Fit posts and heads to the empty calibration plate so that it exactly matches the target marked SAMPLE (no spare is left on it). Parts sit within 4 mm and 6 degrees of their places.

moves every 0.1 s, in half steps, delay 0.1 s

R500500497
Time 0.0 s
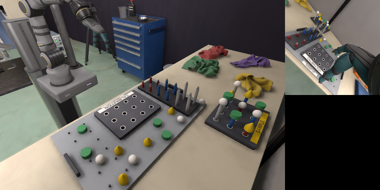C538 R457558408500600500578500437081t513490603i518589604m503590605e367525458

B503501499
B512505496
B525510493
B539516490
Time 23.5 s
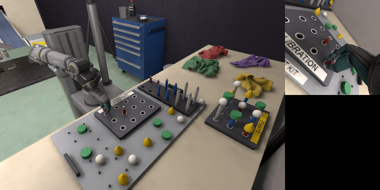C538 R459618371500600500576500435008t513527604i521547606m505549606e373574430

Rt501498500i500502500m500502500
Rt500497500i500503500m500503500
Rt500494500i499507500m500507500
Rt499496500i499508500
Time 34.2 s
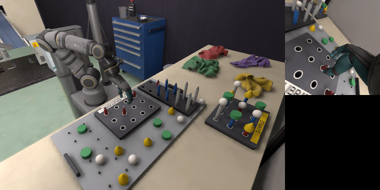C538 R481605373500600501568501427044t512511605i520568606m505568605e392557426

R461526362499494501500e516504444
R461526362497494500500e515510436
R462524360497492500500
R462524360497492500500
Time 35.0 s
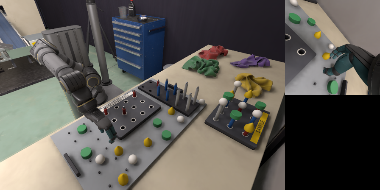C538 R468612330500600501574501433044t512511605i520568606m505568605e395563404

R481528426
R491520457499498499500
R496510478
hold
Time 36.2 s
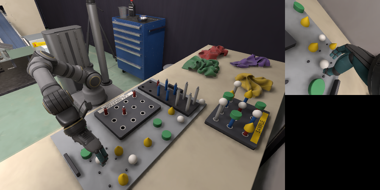C538 R464617316500600501576500435044t512511605i520568606m505568605e396570394

R502502504
R503504506499500501500
R503514506
R502522504t500502500i500498500m500498500
R500530503t501506500
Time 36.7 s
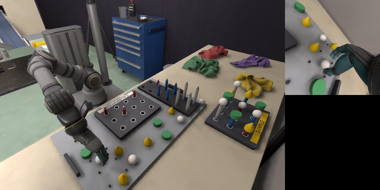C538 R464618316500600500576500435044t512511605i520568606m505568605e396569395

R500530500t500503500
R500524500t500505500i500495500m500495500
R501518499t500505500i500495500
Ri500494500m500495501
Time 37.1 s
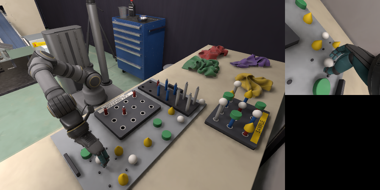C538 R464622317500600500576500435037t513515605i520565606m505565605e396570394

Rt500505500i500494500m500495501
Rt500505500i500494500m500495500
Rt500501500i500499500m500494500
R500500500t500504499i500497499m500498499
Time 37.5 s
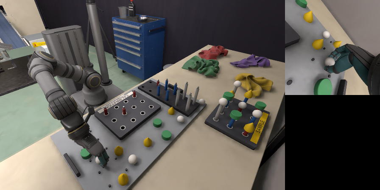C538 R464624317500600500576500435027t513519605i520559606m505559606e396570394

Rt500507498i499496499m500497499
Rm500498498
Rt501508498m500497498
Ri500496499m500497499
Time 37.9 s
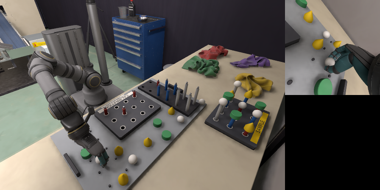C538 R464624317500600500576500435026t513520605i520558606m505558606e396570394

hold
hold
R501482501
R503462506
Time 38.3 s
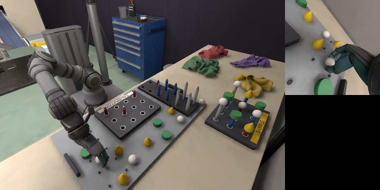C538 R464624317500600500576500435026t513520604i520558605m505559605e396570394

R509436529
R517422559500502500500e497464545
R526426594500504500500
R533440619500506500500
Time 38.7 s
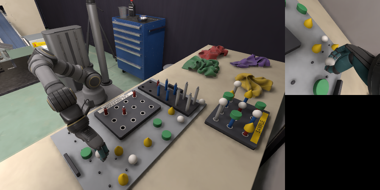C538 R465616320500600500576500435026t513520604i521558605m505559605e396567397

R536458633501506501500
R539470641501506501500
R540476644501506501500e489472587
R540480644503506500500e484484577
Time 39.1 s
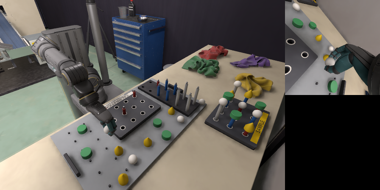C538 R471607339500600499573500432026t513520604i521558605m505559605e395559412

R538484640503506500500e479494565
R536488633503506500500e482500556
R528498609e485502540
R521508581e489502527
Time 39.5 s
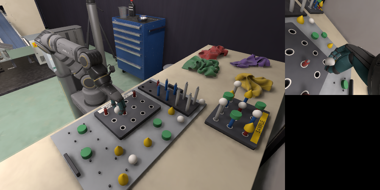C538 R477604361500600500571500430026t513520604i521558605m505559605e393557423

R512510546501502501500e495500514
R507508522
hold
hold
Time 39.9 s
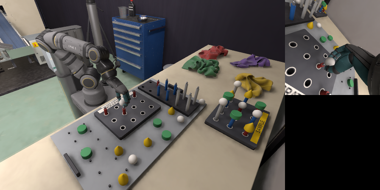C538 R480606371499600500570500429026t513520604i521558605m505559605e392557427

hold
R504504498
R504510498
R504516498
R501520499
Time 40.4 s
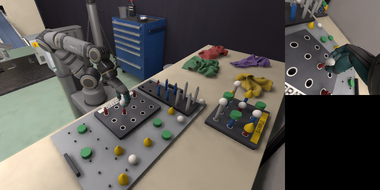C538 R480606372499600500570501429026t513520604i521558605m505559605e392557427

R501520499
R501520499
R501520499
R500520497
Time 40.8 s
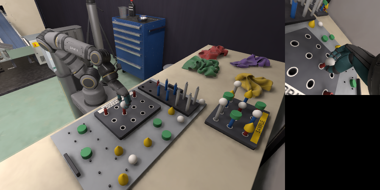C538 R481609372499600500570501429026t513520604i521558605m505559605e393557427

R500514497
hold
hold
hold
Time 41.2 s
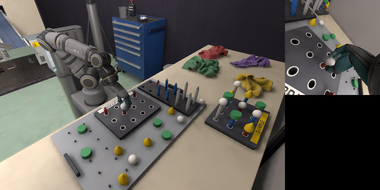C538 R481612372499600500570501429026t513520604i520558605m505559605e393556427

Rt500503500i499498500m500498500
Rt500501500i500500501m500500501
Rt500499500i500501500m500501500
Rt500499500i500502500m500502500
Rt500498500i500502499m500503499
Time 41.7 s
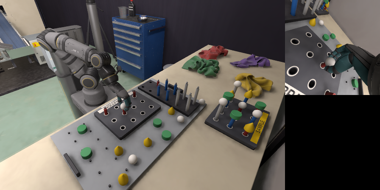C538 R480612372499600500570501429028t513519605i520559606m505559606e393556427

Rt500497500i500503500m500503500
Rt500495500i500506500m500505500
Rm500504500
hold
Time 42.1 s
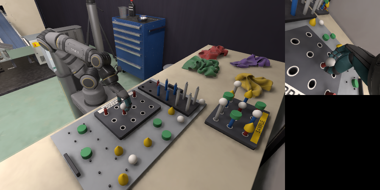C538 R481612372499600500570501429034t513516605i520563606m505563606e393556427

hold
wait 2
R501490499
R501470499
R491452495t500495500i500504500m500504500
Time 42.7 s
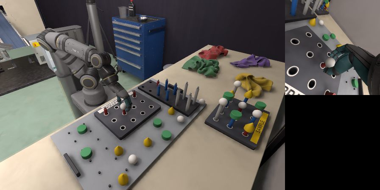C538 R481611372499600500570501429040t513513605i520566606m505566606e393556427

R477442487501502499500t500494500i500505500m500505500
R451454474e462524500
R422476459500504500500e449534505
R398504446500506500500e441542511
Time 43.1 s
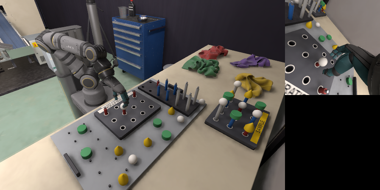C538 R476603370500600500569500428050t512508605i520570606m505570606e390558427

R385526439500508500500e443546518
R382540439500508500500e440554513
R382548439e438560506
R387550440499506501500e441566500
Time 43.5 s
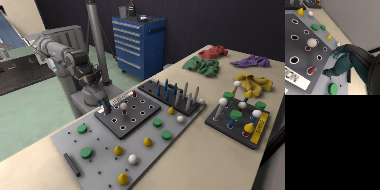C538 R458607361501600500567500426050t512508605i520571606m505571606e381565430

R392552443499506501500e449562502
R407548451500506503500e462550506
R429542462501506501500
R452532475
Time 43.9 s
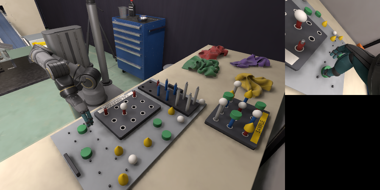C538 R442615353500600500565500424050t512508605i520571606m505571606e372575430

hold
R490508493
R498502496499500501500
hold
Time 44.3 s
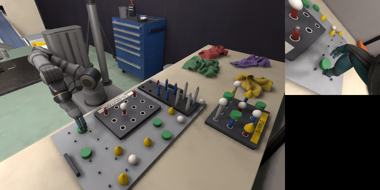C538 R437618351500600501564500423050t512508605i520571606m505571606e371578431

R501500499
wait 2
R501510499
R501522499t500502500i500498500m500499500
R501532499t500505500m500498500
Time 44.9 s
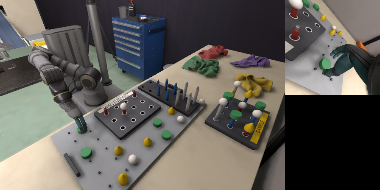C538 R437619351500600500564500423050t512508605i520571606m505571606e371577431

R503532500t500503500
R503526500t500505500i500496500m500495500
R501518499t500504500i500495500m500495500
Rt500504500i500495500m500494500
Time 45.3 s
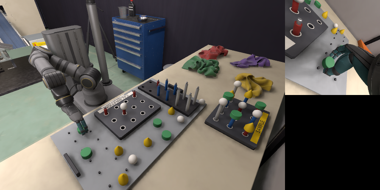C538 R437623351500600500564500423042t513512605i520567606m505567606e371577431

Rt500504500i500494500m500494500
Rt500504500i500494500m500494500
Rt500501500i500494500m500497500
Rt500502499i499498499
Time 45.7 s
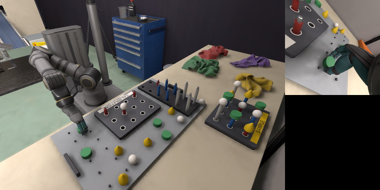C538 R437624351500600500564500423033t513515605i521561606m505561606e371577431

Rt500506499i499498499m500498499
Rt501507499
Rt501507499i500497500m500497499
hold
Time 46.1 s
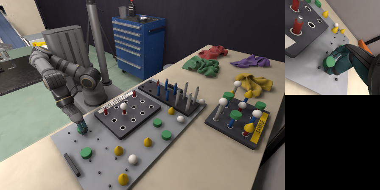C538 R437624351500600500564500423033t513515604i520561605m505561606e371577431

hold
R501482499
R506462503e497502497
R518436516e498502496
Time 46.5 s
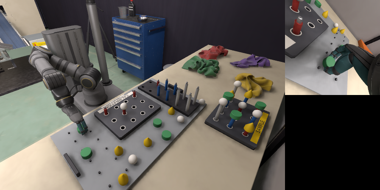C538 R437623351500600500564500423033t513516604i520561606m505561606e371577431

R536420532e501498496
R558418555e506492497
R579428574e508488491
R589444586e514482491
